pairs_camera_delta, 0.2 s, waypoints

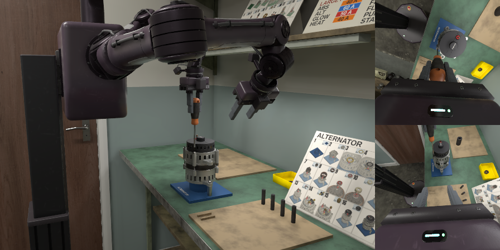R 159 -31 929, -28 59 76, 92 -7 40, 50. L 27 -59 1189, 1 99 17, 73 -12 67, 31. Base. Camera 494, 0 -99 -17

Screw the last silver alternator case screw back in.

R: position x=+0 y=+0 z=+0 rotation rx=-0.3 ry=+0.0 rz=+0.0 | L: position x=+0 y=+7 z=+1 rotation rx=+0.3 ry=+0.2 rz=+0.4 grip=-8 | base forward=+0 left=+1 turn_left=+0.0
